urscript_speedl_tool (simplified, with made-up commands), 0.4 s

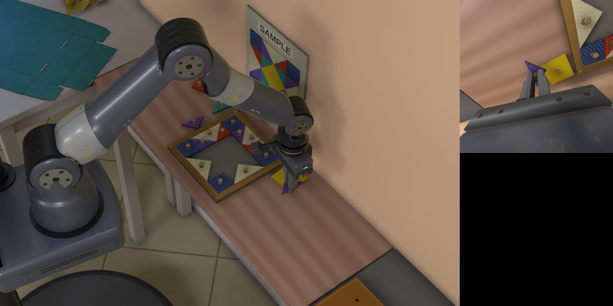R 130 1431 1150, 1 100 0, -46 1 89, 9. Base. Camera 1496, -1 76 65, 100 1 0

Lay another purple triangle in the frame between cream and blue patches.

speedl(in_tool([0.040, 0.142, 0.000, 0.01, 0.00, 0.69]), a=5)
rq_move(254)
set_base([0.000, 0.000, 0.000])
